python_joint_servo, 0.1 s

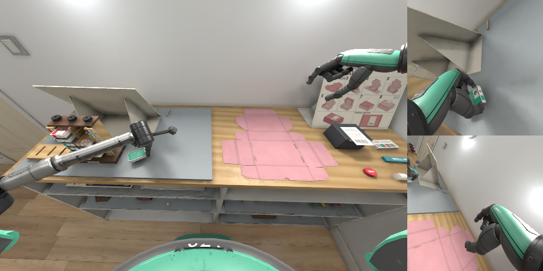R joints 24 102 -16 107 136 -43 -41, 474 -345 341, 28 22 -94, 72 60 35, 35, tips 15 12 124, 15 81 125, 7 44 74, -10 40 66, -21 39 60. L joints 49 53 -69 112 23 -91 79, 463 255 51, -9 18 -98, -89 -46 0, 27, tips 15 -17 124, 15 -75 125, 6 -44 69, -10 -40 61, -21 -39 56. Torso joints 336. Base. Head 0 45. Camera 100 0 542, 68 0 -74, 0 -100 0
right.servo_j([0.424, 1.783, -0.287, 1.868, 2.370, -0.742, -0.721])
right.gripper.move(0.035)
right.move_thumb(0.015, 0.012, 0.124)
right.move_index(0.015, 0.081, 0.125)
right.move_middle(0.007, 0.044, 0.074)
right.move_ring(-0.010, 0.040, 0.066)
right.move_little(-0.021, 0.039, 0.060)
left.servo_j([0.859, 0.927, -1.196, 1.958, 0.408, -1.596, 1.383])
left.gripper.move(0.027)
left.move_thumb(0.015, -0.017, 0.124)
left.move_index(0.015, -0.075, 0.125)
left.move_middle(0.006, -0.044, 0.069)
left.move_ring(-0.010, -0.040, 0.061)
left.move_little(-0.021, -0.039, 0.056)
torso.move(0.336)
base.move(0.000, 0.000, 0.000)
head.move(0.001, 0.785)

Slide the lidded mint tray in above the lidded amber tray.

right.servo_j([0.423, 1.783, -0.286, 1.868, 2.369, -0.742, -0.721])
right.move_index(0.015, 0.082, 0.125)
right.move_ring(-0.010, 0.040, 0.065)
left.servo_j([0.867, 0.933, -1.185, 1.970, 0.423, -1.611, 1.372])
left.gripper.move(0.012)
left.move_thumb(0.016, -0.038, 0.120)
left.move_index(0.017, -0.054, 0.120)
left.move_middle(0.006, -0.044, 0.066)
left.move_ring(-0.010, -0.040, 0.060)
left.move_little(-0.021, -0.040, 0.054)
